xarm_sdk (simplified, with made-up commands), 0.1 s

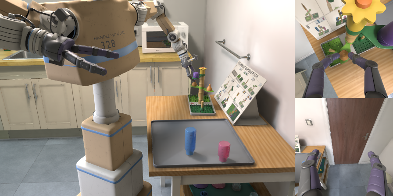R 367 -416 559, 87 40 -29, 42 -91 1, 126, tips 0 -74 146, 0 74 147. L 209 656 173, 47 2 -88, 3 -100 0, 20, tips 0 19 146, 0 -18 146. Base. Camera 743 -890 713, -46 80 -38, 87 49 -2
right.set_servo_cartesian([366.7, -416.0, 558.6, 178.4, -73.0, 26.5])
right.set_gripper_position(850)
right.move_thumb(0.0, -74.4, 146.1)
right.move_index(0.0, 73.6, 146.7)
left.set_servo_cartesian([209.3, 655.9, 172.7, -179.9, -27.9, 1.9])
left.set_gripper_position(136)
left.move_thumb(0.0, 18.5, 145.9)
left.move_index(0.0, -18.3, 146.3)
base.move(0.0, 0.0, 0.0)

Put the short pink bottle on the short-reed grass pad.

right.set_servo_cartesian([366.7, -416.1, 558.5, 178.5, -72.9, 26.4])
left.set_servo_cartesian([209.0, 656.0, 176.5, -179.9, -27.9, 1.9])
left.move_thumb(0.0, 18.4, 145.9)
left.move_index(0.0, -18.5, 146.2)
